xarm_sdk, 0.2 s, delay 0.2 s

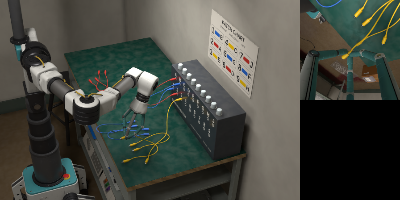R 363 -419 124, -40 -8 -91, 37 -92 -9, 5, tips 0 -14 198, 1 4 196, -7 5 198. Base. Camera -80 -1931 1489, 28 76 -59, 94 -35 0
arm.set_servo_cartesian([363.4, -419.4, 124.3, -174.6, 23.4, 24.0])
arm.set_gripper_position(24)
arm.move_thumb(0.0, -13.7, 197.6)
arm.move_index(1.3, 4.1, 196.4)
arm.move_middle(-7.1, 4.7, 198.2)
base.move(0.0, 0.0, 0.0)

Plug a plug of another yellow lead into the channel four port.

arm.set_servo_cartesian([396.0, -430.1, 238.1, -173.1, 23.5, 46.9])
arm.set_gripper_position(3)
arm.move_thumb(0.0, -1.8, 193.6)
arm.move_index(-7.7, -4.9, 191.4)
arm.move_middle(7.8, -4.8, 191.2)
base.move(0.1, -0.1, 0.0)
